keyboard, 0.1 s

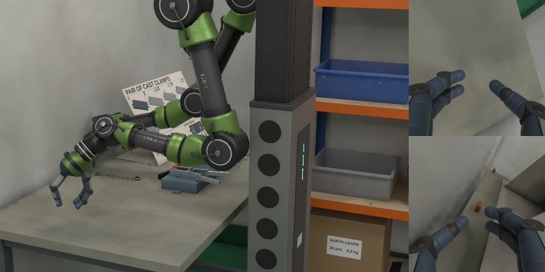R -341 701 2336, 27 35 90, 88 -46 -8, 22, tips 0 -20 145, 12 19 147, -12 19 146. L -381 684 1693, -25 97 5, -86 -20 -47, 34, tips 0 26 146, 12 -25 147, -12 -25 147. Base. Camera 1549, 0 28 96, 100 0 0

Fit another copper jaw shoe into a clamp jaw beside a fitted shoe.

R> d2 f4 w6 k1 x1
